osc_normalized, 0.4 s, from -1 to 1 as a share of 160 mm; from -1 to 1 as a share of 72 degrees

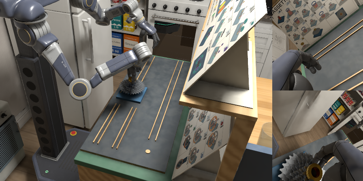R 436 6 112, 0 -1 -100, -50 87 -1, 32, tips 16 22 124, 25 69 125, 6 70 125, -10 43 56, -22 42 51. L 435 291 155, 0 0 -100, -100 0 0, 53, tips 15 -13 125, 23 -81 126, 6 -81 125, -10 -40 66, -21 -39 59. Base. Camera 780 -1076 899, -23 76 -61, 95 30 3

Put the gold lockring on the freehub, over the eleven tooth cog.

[0.002, -0.002, -0.006, -0.002, 0.002, -0.682, 0.64, 0.000, 0.000, 0.000, 0.000, 0.000, 0.000, 0.000, 0.000, 0.000, 0.000, 0.000, 0.000, 0.000, 0.000, 0.000, 0.000, 0.000, 0.000, 0.000, 0.000, 0.000, -0.12, 0.000, 0.000, 0.000, 0.000, 0.000, 0.000, 0.000, 0.000, 0.000, 0.000, 0.000, 0.000, 0.000, 0.000, 0.000, 0.000, 0.000, 0.000]
